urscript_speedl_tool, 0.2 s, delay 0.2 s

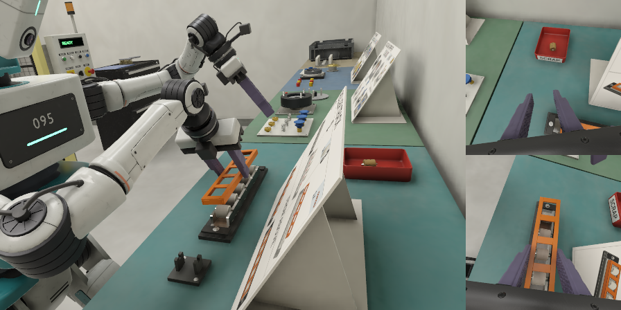R -30 322 693, 26 82 50, 94 -11 -31, 49. L 71 219 852, 57 82 1, 2 0 -100, 40. Base. Camera 402, -4 37 93, 100 10 0

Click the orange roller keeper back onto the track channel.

speedl(in_tool([-0.003, -0.003, 0.017, 0.00, 0.00, 0.00]), a=5) # right
rq_move(177) # right
speedl(in_tool([0.000, 0.000, 0.000, 0.00, 0.00, 0.00]), a=5) # left
rq_move(175) # left
set_base([0.000, 0.000, 0.00])
